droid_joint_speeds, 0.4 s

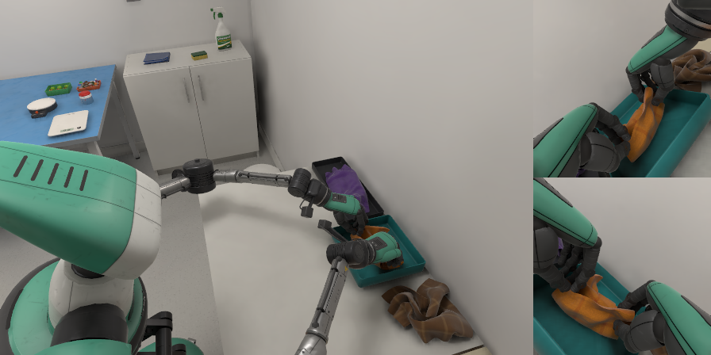R joints 104 19 -82 71 47 -48 48, 770 19 49, 29 14 -95, 91 27 31, 0, tips 17 45 121, 22 60 126, 4 61 125, -13 53 122, -27 56 109. L joints 91 41 -65 86 58 -47 25, 744 121 51, 26 -19 -95, -88 34 -32, 0, tips 17 -47 122, 23 -58 126, 5 -56 125, -13 -51 121, -27 -54 109. Torso joints 87. Base. Camera 374 -477 802, 16 76 -63, 97 -24 -5

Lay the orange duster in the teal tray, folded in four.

[0.00, -0.02, 0.00, -0.06, 0.02, 0.02, -0.03, 1.00, 0.000, -0.003, 0.002, 0.000, 0.000, 0.000, 0.000, 0.000, 0.000, 0.000, 0.000, 0.000, 0.000, 0.000, 0.000, 0.01, -0.04, 0.00, -0.07, 0.02, 0.01, -0.04, 1.00, -0.001, 0.003, 0.002, 0.000, 0.000, 0.000, 0.000, 0.000, 0.000, 0.000, 0.000, 0.000, 0.000, 0.000, 0.000, 0.000, 0.000, 0.000, 0.000]
